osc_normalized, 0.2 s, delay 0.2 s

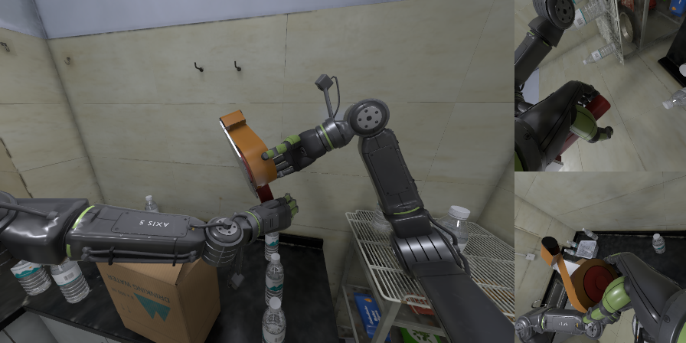R 475 -109 1362, -15 94 -31, 88 -2 -48, 96, tips 15 -15 122, 21 107 123, 4 102 126, -13 95 122, -27 94 107. L 520 -160 1205, 95 -24 -22, 24 97 -3, 57, tips 15 -11 124, 21 -83 125, 4 -83 125, -13 -84 122, -28 -85 109. Base. Head -13 21. Camera 116 -22 1480, 91 -20 -35, -22 -98 0

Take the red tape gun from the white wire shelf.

[0.000, 0.000, 0.000, 0.000, 0.000, 0.000, -0.88, 0.000, 0.000, 0.000, 0.000, 0.000, 0.000, 0.000, 0.000, 0.000, 0.000, 0.000, 0.000, 0.000, 0.000, 0.000, 0.042, -0.010, -0.004, 0.000, 0.000, 0.000, -0.19, 0.000, 0.000, 0.000, 0.000, 0.000, 0.000, 0.000, 0.000, 0.000, 0.000, 0.000, 0.000, 0.000, 0.000, 0.000, 0.000, 0.000, 0.000, 0.000, 0.000]
